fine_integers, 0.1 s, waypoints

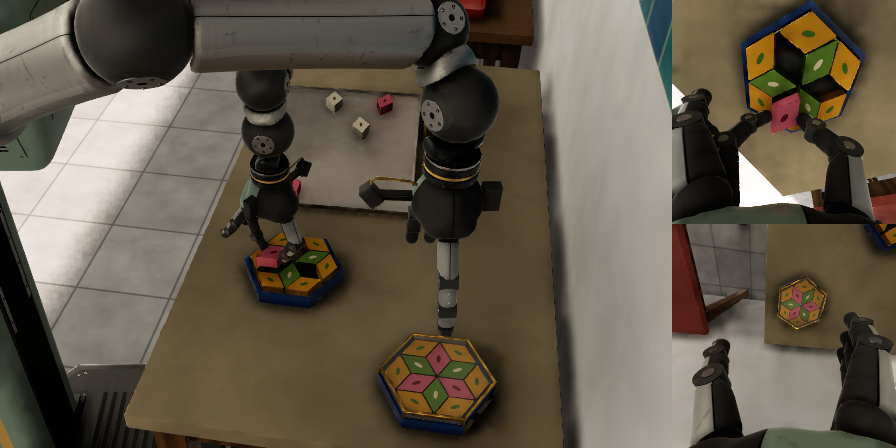R 630 -341 1091, 0 0 -100, 0 100 0, 126, tips 0 -75 145, 23 74 147, 0 74 147, -23 74 147. L 415 -52 870, -2 1 -100, 75 -66 -2, 27, tips 0 24 145, 23 -85 142, 0 -21 147, -23 -88 141. Base. Camera 489 -1002 1741, 2 76 -65, 100 -3 0
63016,-34145,109145,-9,-31395,1,12610,0,-7532,14508,2303,7364,14674,0,7364,14673,-2303,7364,14673,41547,-5198,86962,-28416,-12958,146,2720,0,2357,14495,2303,-8460,14163,0,-2134,14685,-2303,-8768,14081,0,0,0

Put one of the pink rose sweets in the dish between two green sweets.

63013,-34125,109161,-9,-31407,12,12610,0,-7528,14510,2303,7360,14675,0,7360,14675,-2303,7360,14675,41627,-5094,86547,-28462,-12916,106,1316,0,1824,14403,2303,-8425,14182,0,-1161,14454,-2303,-9248,13711,-65,-23,0
